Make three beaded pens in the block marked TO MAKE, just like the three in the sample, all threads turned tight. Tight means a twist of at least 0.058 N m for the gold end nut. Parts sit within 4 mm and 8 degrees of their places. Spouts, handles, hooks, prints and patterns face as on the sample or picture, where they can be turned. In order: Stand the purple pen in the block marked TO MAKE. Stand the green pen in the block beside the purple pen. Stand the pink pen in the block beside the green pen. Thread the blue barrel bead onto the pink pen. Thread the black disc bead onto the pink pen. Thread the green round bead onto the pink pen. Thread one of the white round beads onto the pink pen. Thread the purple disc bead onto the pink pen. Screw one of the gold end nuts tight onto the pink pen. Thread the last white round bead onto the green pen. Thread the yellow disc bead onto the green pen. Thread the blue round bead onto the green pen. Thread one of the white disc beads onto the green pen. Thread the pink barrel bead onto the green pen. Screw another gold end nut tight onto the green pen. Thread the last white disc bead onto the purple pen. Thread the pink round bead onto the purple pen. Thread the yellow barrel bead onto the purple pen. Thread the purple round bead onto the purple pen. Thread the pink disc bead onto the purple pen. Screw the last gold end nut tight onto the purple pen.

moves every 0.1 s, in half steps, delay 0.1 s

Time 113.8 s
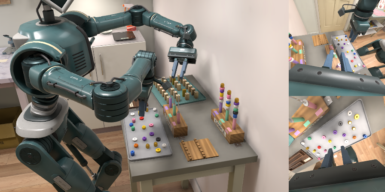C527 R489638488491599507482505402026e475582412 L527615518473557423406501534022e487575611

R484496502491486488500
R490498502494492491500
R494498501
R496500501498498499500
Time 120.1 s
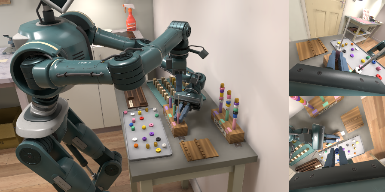C527 R525618492499600500492500400013e486570429 L525647490454533418413501549011e492606577

R500526498
R502524500
R502524500
R500526500
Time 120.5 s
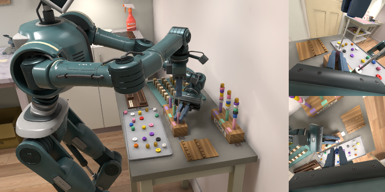C527 R525623491498600500491500400013e486572429 L525647490454533418413501549011e492606577

R500536500
R500548500
R500556500
R500554500
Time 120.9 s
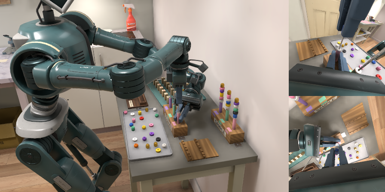C527 R524632491498600500491500400013e486576429 L525647490454533418413501549011e492606577

R500544500
R500532500500500498500
R500518500
R500506500
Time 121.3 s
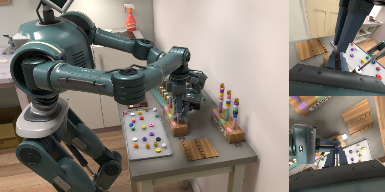C527 R524640491499600500491500400013e486580429 L525647490454533418413501549011e492606577

hold
hold
R500500500500500500510
R500500500500500500509
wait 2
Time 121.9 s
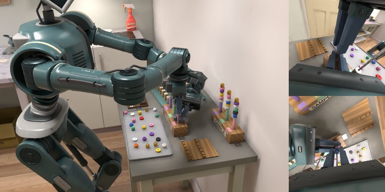C527 R524640491499600500491500400022e486581429 L525647490454533418413501549011e492606577

R494498500
R482496500
R462502497
R441512488
